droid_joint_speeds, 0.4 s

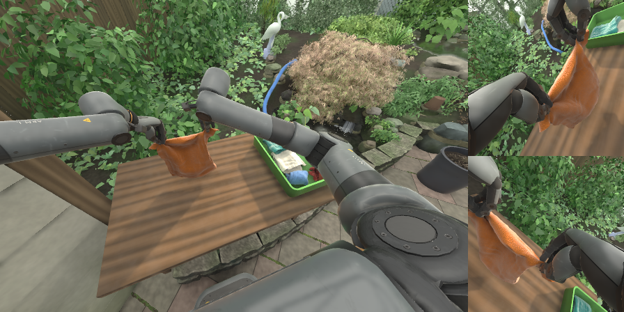R joints 55 43 -44 105 45 -87 52, 634 -91 301, -6 0 -100, 99 11 -6, 1, tips 17 42 122, 25 59 124, 6 59 124, -13 54 121. L joints 99 64 -103 107 80 -35 38, 637 94 280, 0 0 -100, -83 56 0, 0, tips 16 -49 120, 24 -55 124, 6 -56 123, -13 -52 121. Torso joints 706. Base. Camera 125 -26 680, 64 -23 -73, -33 -94 0

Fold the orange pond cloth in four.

[-0.04, 0.03, 0.01, -0.07, 0.01, 0.10, -0.09, 1.00, 0.000, 0.000, 0.000, 0.000, 0.000, 0.000, 0.000, 0.000, 0.000, 0.000, 0.000, 0.000, -0.01, -0.10, 0.02, -0.08, -0.01, -0.01, 0.03, 1.00, 0.000, 0.000, 0.000, 0.000, 0.000, 0.000, 0.000, 0.000, 0.000, 0.000, 0.000, 0.000, 0.000, 0.000, 0.000, 0.000]
